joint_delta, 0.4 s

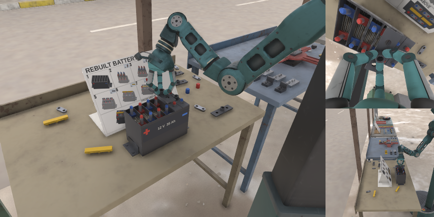R joints -52 28 97 41 -109 122, 300 390 223, 0 0 -100, 63 -78 0, 15, tips 0 -14 151, 14 8 151, -16 9 151. Torso joints 825. Base. Camera -451 352 664, 82 3 -57, 5 -100 1

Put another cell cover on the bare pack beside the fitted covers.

R499497497496507498515t499527483i460483466m541478460 B500500500
